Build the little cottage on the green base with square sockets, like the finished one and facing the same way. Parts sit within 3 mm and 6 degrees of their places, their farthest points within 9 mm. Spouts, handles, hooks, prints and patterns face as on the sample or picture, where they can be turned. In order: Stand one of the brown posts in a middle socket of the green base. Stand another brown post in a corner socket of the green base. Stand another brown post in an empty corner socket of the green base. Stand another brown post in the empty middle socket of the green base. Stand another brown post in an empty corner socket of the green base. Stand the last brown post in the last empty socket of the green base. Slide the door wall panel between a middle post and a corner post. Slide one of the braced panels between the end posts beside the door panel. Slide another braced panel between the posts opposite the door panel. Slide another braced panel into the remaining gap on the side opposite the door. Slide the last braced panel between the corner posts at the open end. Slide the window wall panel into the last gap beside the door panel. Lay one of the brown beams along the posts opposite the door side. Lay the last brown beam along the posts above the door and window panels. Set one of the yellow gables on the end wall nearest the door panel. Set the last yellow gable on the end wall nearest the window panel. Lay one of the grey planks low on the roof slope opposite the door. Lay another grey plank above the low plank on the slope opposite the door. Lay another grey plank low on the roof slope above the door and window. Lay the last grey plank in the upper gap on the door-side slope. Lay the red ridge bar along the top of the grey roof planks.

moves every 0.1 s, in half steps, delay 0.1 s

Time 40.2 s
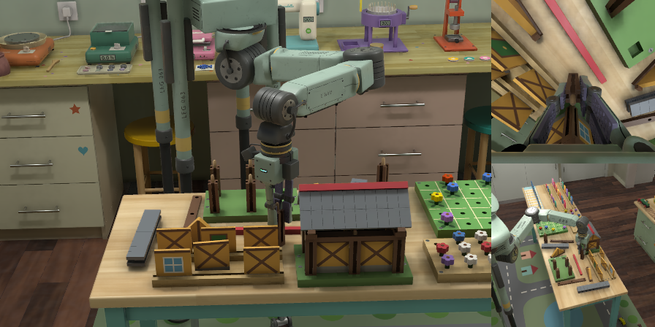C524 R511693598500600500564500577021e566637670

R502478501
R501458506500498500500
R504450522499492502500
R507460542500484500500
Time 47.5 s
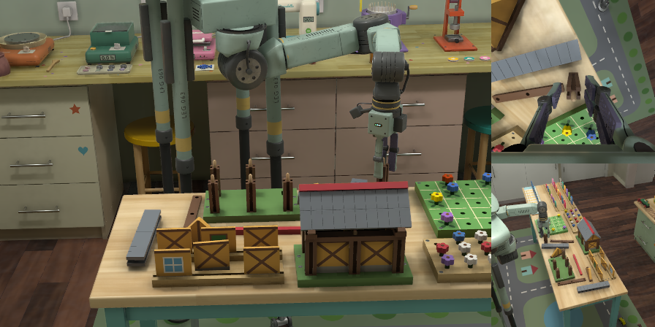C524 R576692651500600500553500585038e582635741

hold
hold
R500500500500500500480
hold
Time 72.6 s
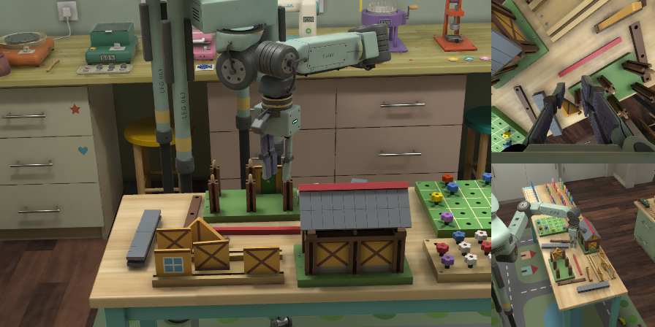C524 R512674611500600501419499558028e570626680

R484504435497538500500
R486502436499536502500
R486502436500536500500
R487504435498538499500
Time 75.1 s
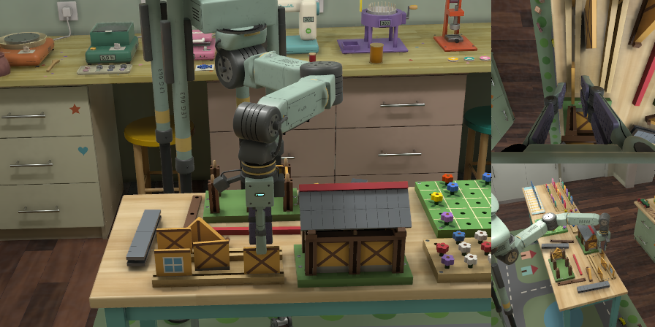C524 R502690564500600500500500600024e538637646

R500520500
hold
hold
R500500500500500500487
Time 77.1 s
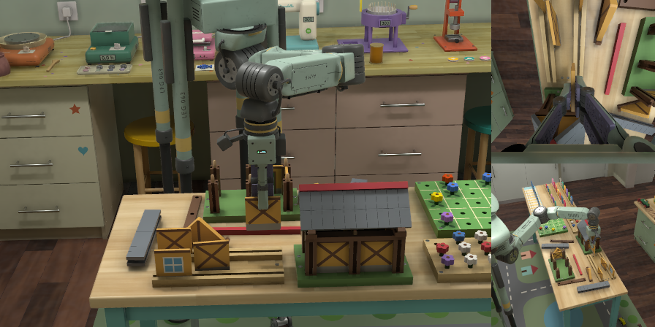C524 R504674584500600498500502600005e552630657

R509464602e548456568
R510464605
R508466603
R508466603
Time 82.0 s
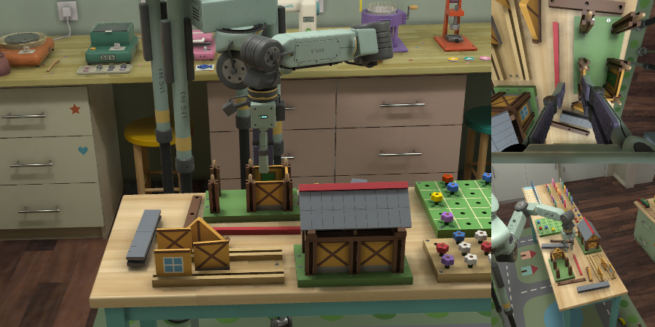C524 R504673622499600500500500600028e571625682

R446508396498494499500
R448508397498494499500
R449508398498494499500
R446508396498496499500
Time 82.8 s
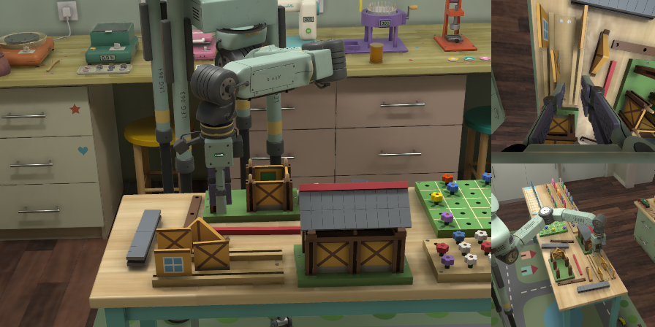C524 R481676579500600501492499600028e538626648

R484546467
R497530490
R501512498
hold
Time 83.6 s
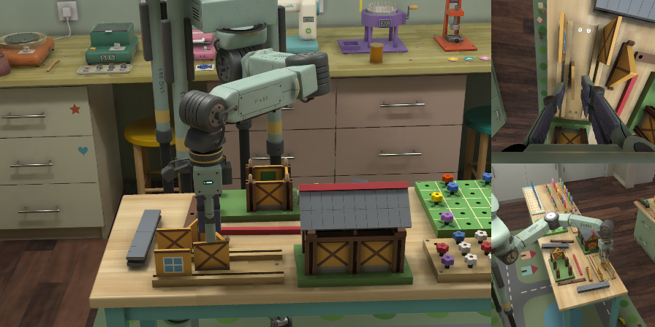C524 R477686571500600500490500600028e531631643

R500536500
R500520500
R500508500
hold
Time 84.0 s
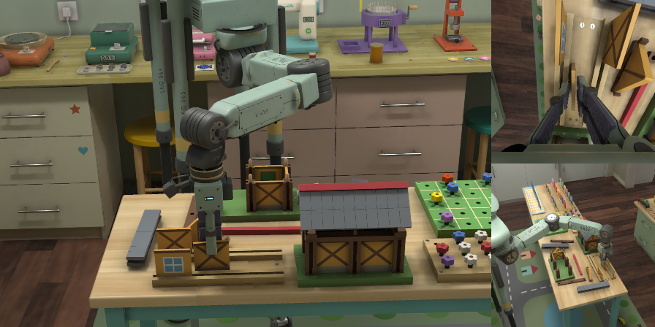C524 R477693571500600500490500600013e532635643

R500500500500500500487
hold
hold
hold
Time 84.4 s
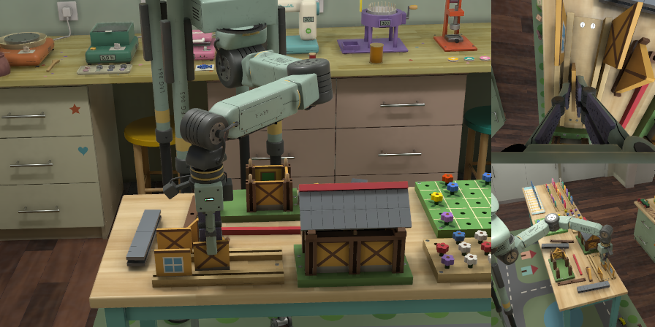C524 R477694571500600500490500600006e532635643

hold
hold
hold
hold
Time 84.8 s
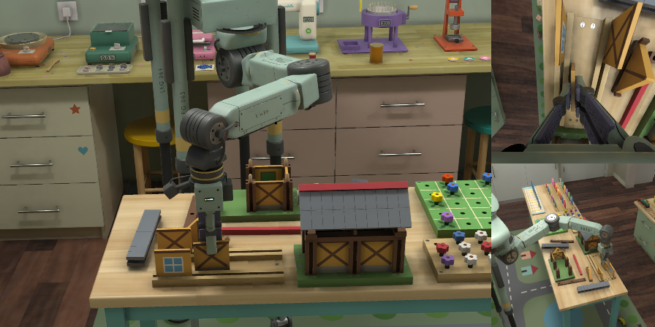C524 R477694571500600500490500600005e532635643

R500480500
R499458504
R503438520
R507430542
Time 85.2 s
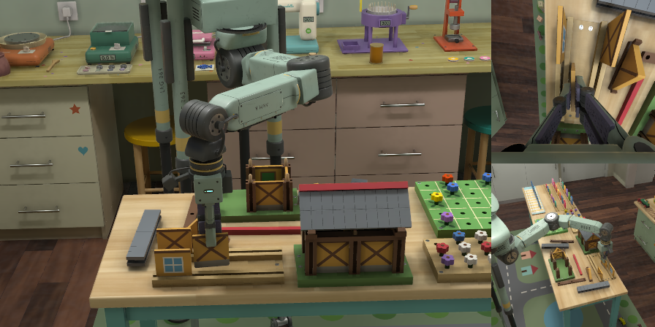C524 R477688571500600499490501600005e532633643

R512434570502504501500
R515446594503506500500
R517456605503506500500
R517460605503506500500
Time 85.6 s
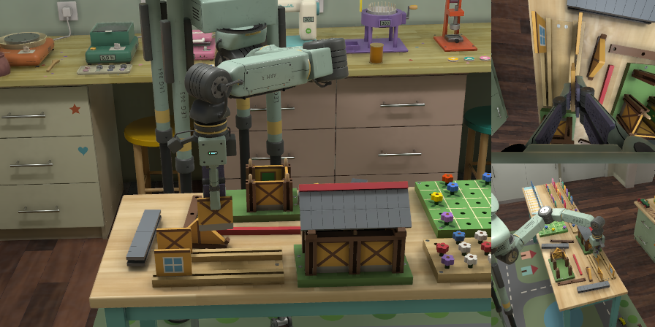C524 R480675587500600499493501600005e541625650

R517460605503506500500
R517458608503506500500
R518458610503506502500
R517464608503506502500
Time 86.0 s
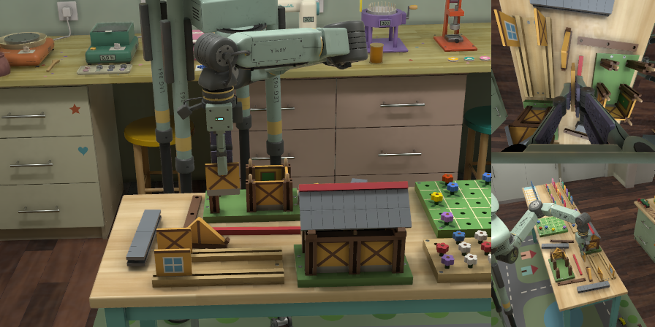C524 R483666609501600499497501600005e553619662

R516484602
R514506591503504500500
R509530560
R503540524
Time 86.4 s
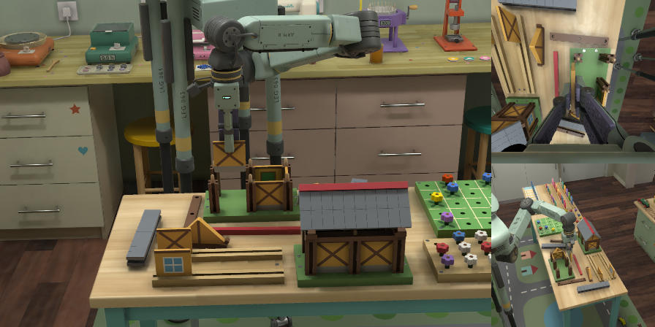C524 R487665630500600499501501600005e563617674

R500530503
hold
R500500500
hold
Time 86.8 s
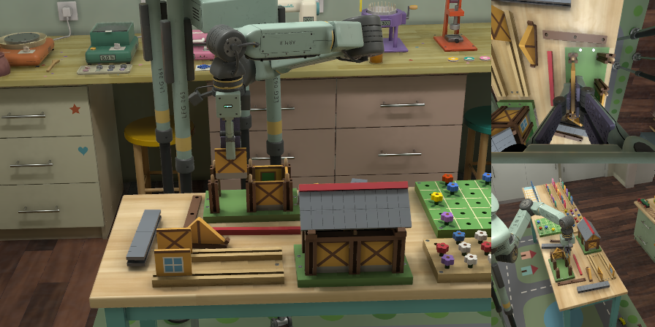C524 R487669631500600500501500600005e565620675

hold
R500506500
R500510500
R500514500
R500518500
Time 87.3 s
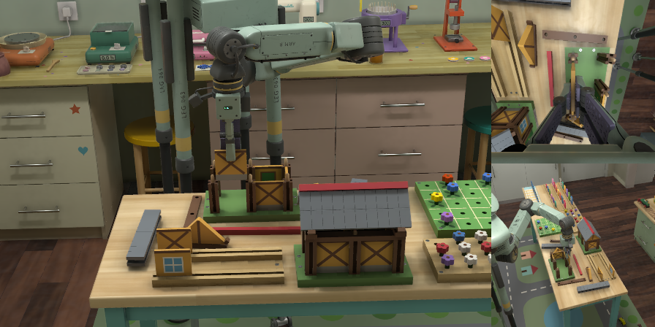C524 R487671631500600500501500600005e565620675

R500528500
R500540500e506526495
R500552500
R500558500
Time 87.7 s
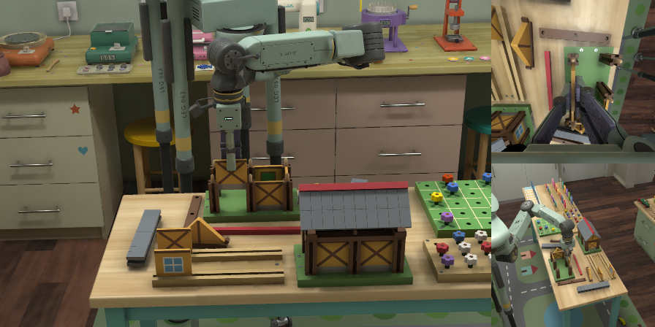C524 R487678631500600500501500600005e566623674

R500554500
R499546502
R499532502
R500520500
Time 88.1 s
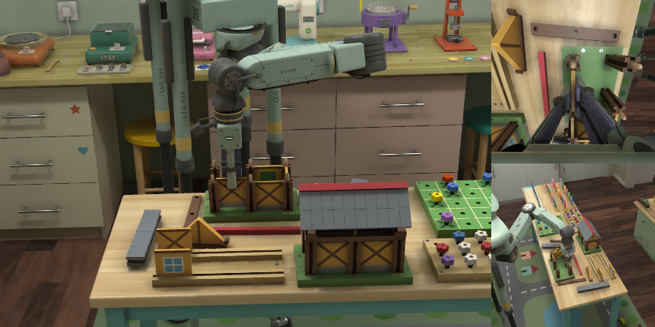C524 R487689631500600500501500600005e566629673

R500510500
hold
hold
R498502499500500500514
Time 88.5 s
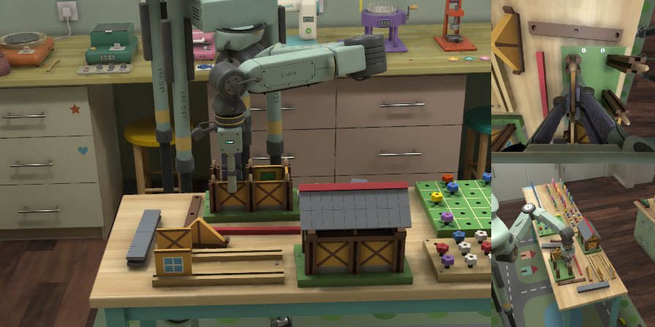C524 R487690631500600500501500600005e567630673

hold
hold
R500500500
hold
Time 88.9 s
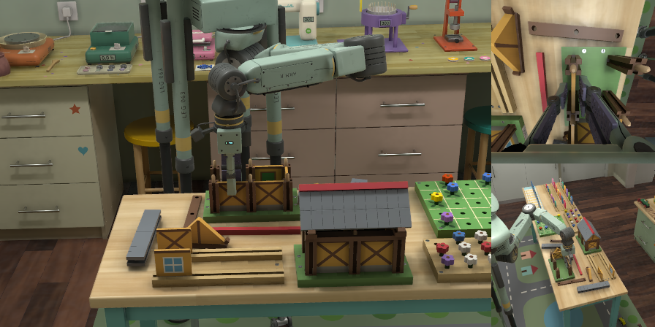C524 R487691631500600500501500600020e567630673

hold
hold
hold
R500480500
R500460500
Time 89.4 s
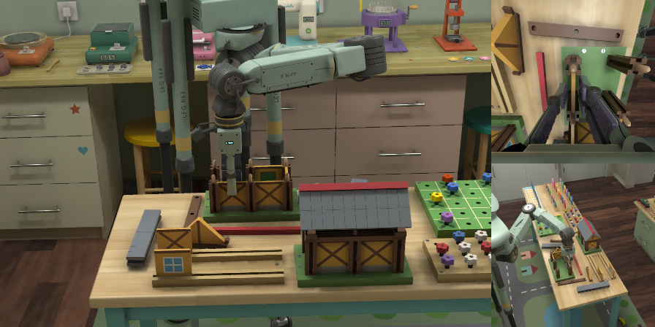C524 R487691631500600500501500600020e567630673

R502448501
R500446497500500500508
R488444479
R474450460
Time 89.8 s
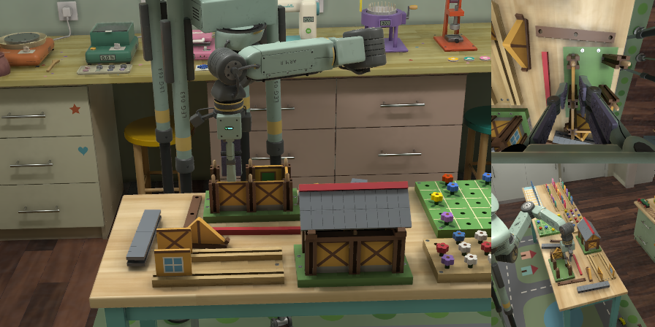C524 R487681631500600500501500600021e566625674

R457468436
R445490415
R439504403
R437508402
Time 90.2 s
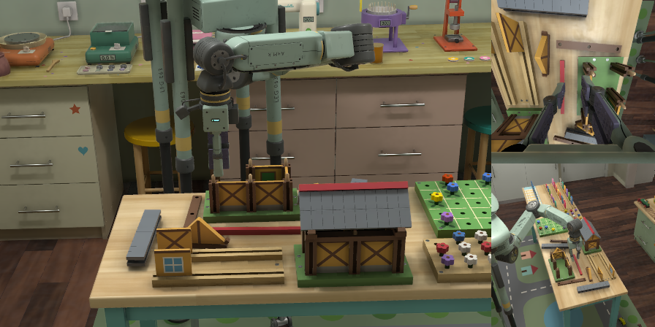C524 R479673618500600500501500600028e556621664

R437510405
R437512405
R442524408498498499500
R448536417
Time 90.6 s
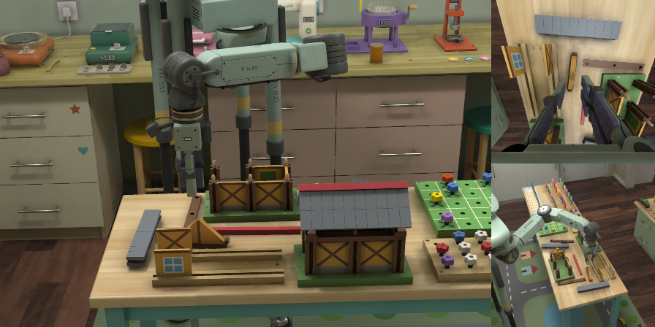C524 R465675598500600501501499600028e539623649

R464546443
R482546470
R495530489
R500512497
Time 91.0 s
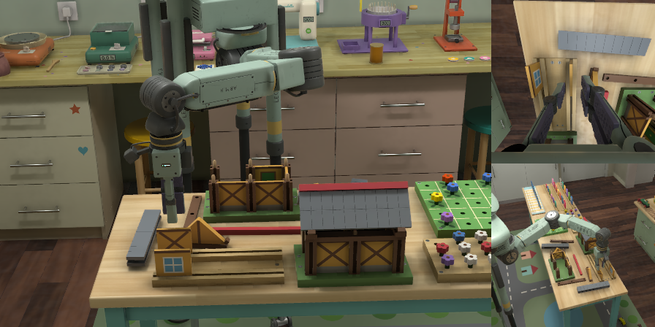C524 R457683586501600501500499600028e527628642

hold
hold
R500520500499500502500
R498538499499500502485
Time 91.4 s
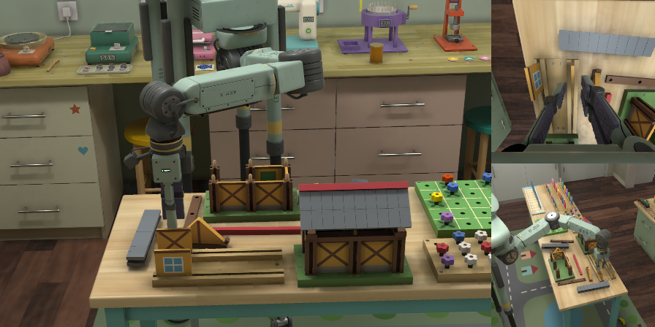C524 R457685585500600500500500600028e527628642

R500544500
R500536500
R500522500
R500508500
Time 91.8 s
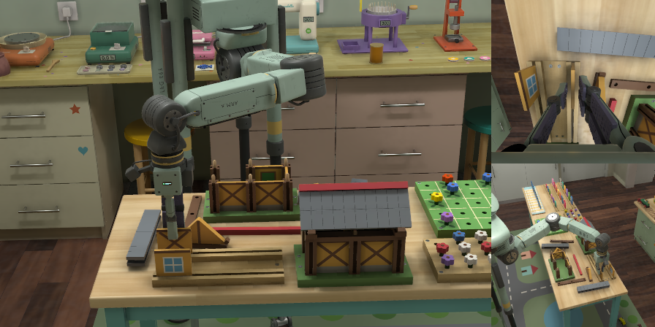C524 R457693585500600500500500600015e528632641

hold
R500500500500500500487
hold
hold
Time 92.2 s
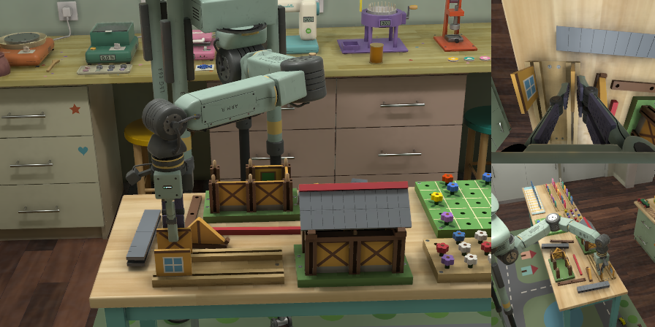C524 R457694585500600500500500600011e528633641

hold
hold
hold
hold
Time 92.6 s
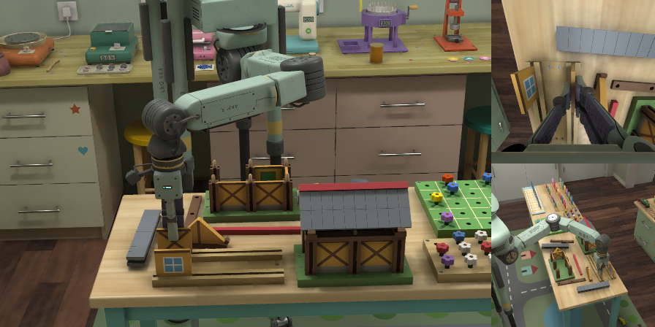C524 R457694585500600500500500600005e528633641

hold
R500480500
R500456500
R502428501
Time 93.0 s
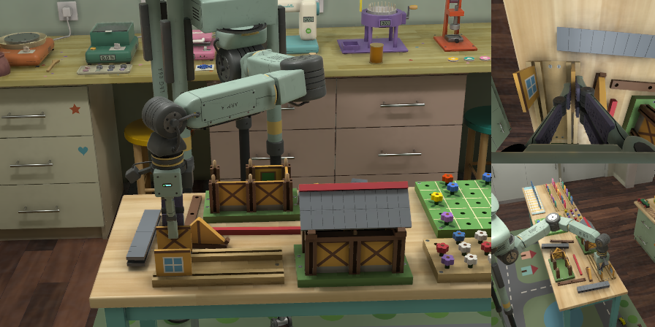C524 R457691585500600500500500600005e528632641

R503414507500498500500
R509416526500494500500
R515432545500486500500
R517458546500476500500
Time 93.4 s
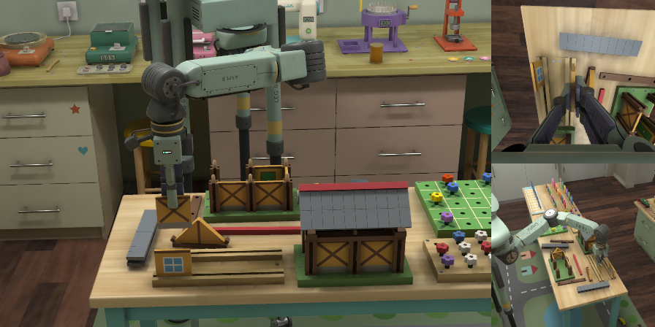C524 R458674589500600499497501600005e528624644

R512478535502466501500
R510488531503462500500
R510488534501460498500
R514488536500460500500
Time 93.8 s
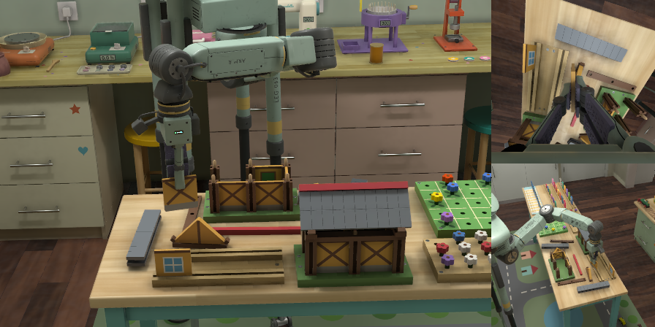C524 R461669597500600499473501596005e534619648

R513486541502460501500
R515488545502460501500
R515488548500460500500e531500522
R517488549500462500500e533516516
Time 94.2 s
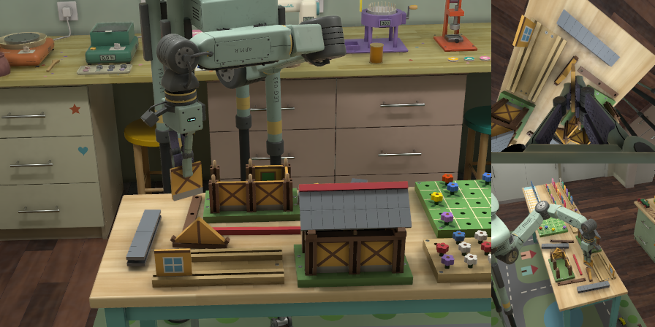C524 R464667606500600499445501584005e540614653

R518490547502462501500
R517490549503460500500
R516488550503460500500
R515488548500460500500e527504521
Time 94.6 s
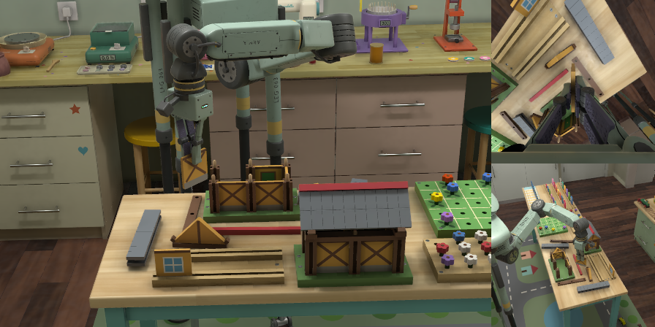C524 R468664616500600499424500565005e546614658

R517488549502460501500e529514518
R517490546502460501500e524500524
R515488545501462498500
R514490542501460498500e518486527
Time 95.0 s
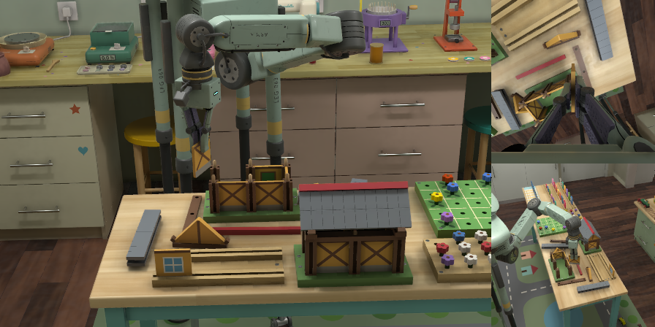C524 R471662626499600499408500540005e552614664

R512494535502460501500e518510513
R510498527502460501500e516512509
R509500526502462501500
R512512538500472500500
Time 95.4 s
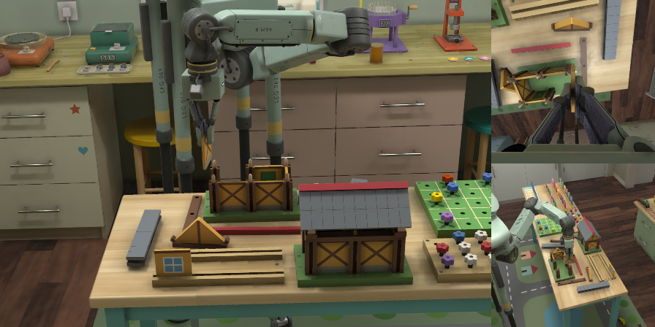C524 R474661633500600499401500512005e556614668

R516528550500482500500
R514540536
R504542515
R499528502
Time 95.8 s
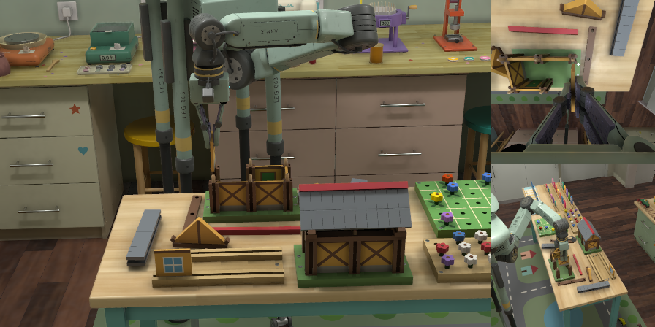C524 R476667641499600499400499501005e561614673

hold
hold
hold
R503504500
R503510500
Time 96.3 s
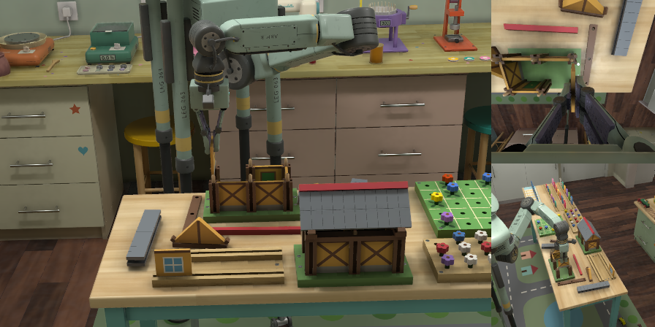C524 R476669641499600499400499501005e561615673

R503514500
R501518498
R500528500
R499540502
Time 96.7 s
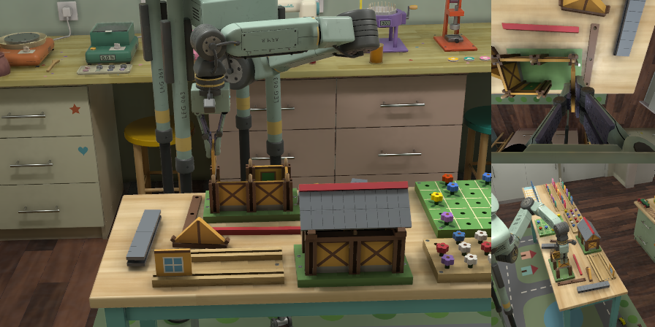C524 R477672641500600499400500501005e562616673

R500552500
R500558500
R500556500
R500546500500500500500
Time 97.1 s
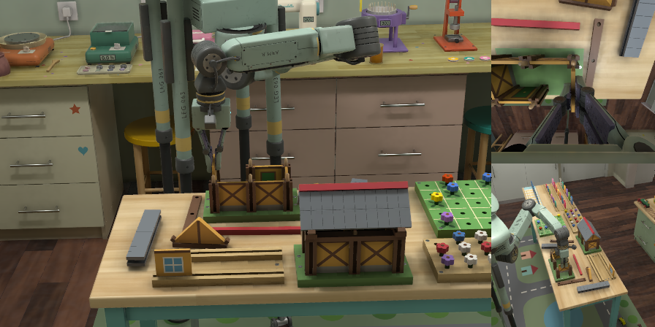C524 R477682641500600500400500501005e562620671

R500530500e503522492
R500520500e502516494
R500510500
hold
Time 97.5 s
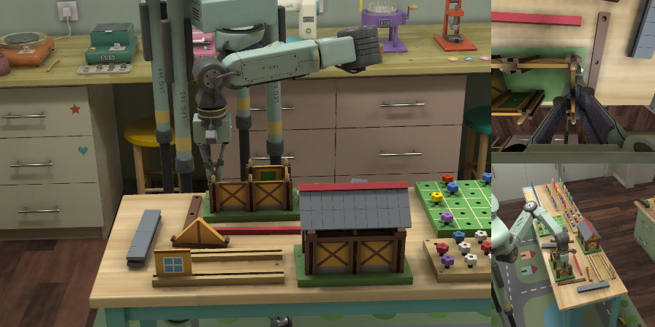C524 R477690641499600500400500501005e563624670

hold
hold
R500502500500500500514
hold
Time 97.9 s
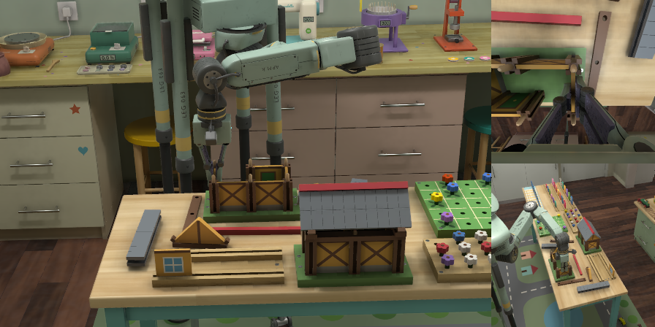C524 R477690641500600500400500501005e563624670

hold
hold
hold
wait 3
R500480500
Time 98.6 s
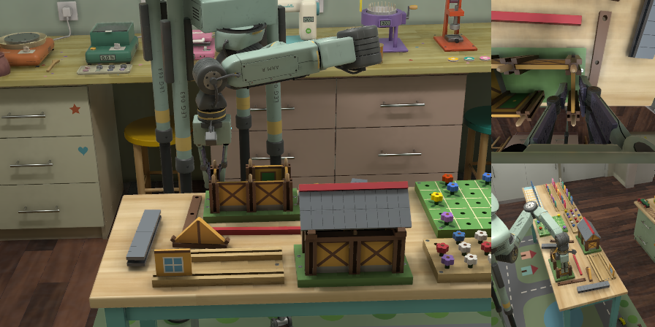C524 R477691641500600500400500501020e563624670

R500462500
R500450500
R500448497
R495442482
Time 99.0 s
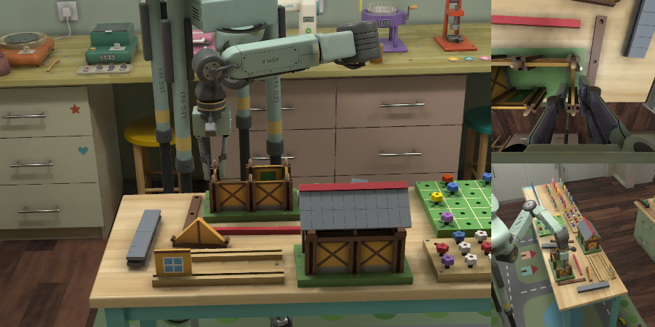C524 R477684641500600499400500501020e562621671

R491444467500502500508
R490466461501514498500
R492486460501528498500
R492498460500536500500
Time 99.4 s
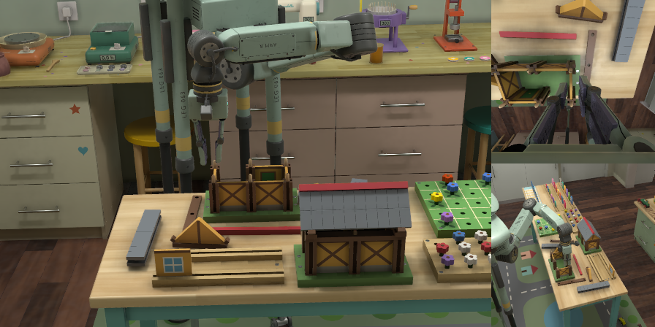C524 R475673636500600500400500505020e559617669

R489500456500536500500
R488502448500538500500
R487504439500538500500
R486504436500538500500
